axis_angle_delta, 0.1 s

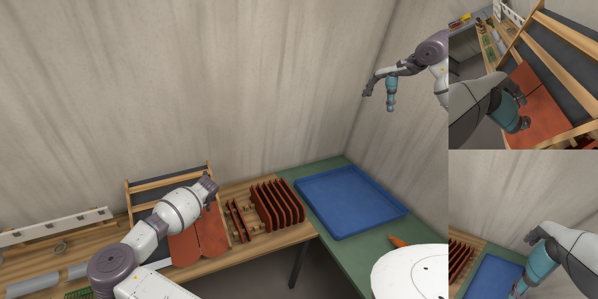R 721 -381 764, 0 0 -100, 100 0 0, 119, tips 21 -14 152, 30 130 154, 6 130 155. L 687 391 247, 23 -32 -92, 8 -93 35, 29, tips 22 -34 153, 30 -83 154, 5 -83 154. Base. Camera -30 324 1182, 79 -7 -61, -13 -99 -5

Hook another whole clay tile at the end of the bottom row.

right position: 0.0 -0.1 0.0; rotation: 1.00 -0.03 -0.04 0.1; thumb: 0.0 0.0 0.0
left position: 2.1 -5.5 1.3; rotation: 0.39 0.92 0.07 6.6; gripper: 2.8; thumb: 0.0 0.0 0.0; index: 0.0 0.0 0.0; middle: 0.0 -0.1 0.0
base: 0.0 0.0 0.0
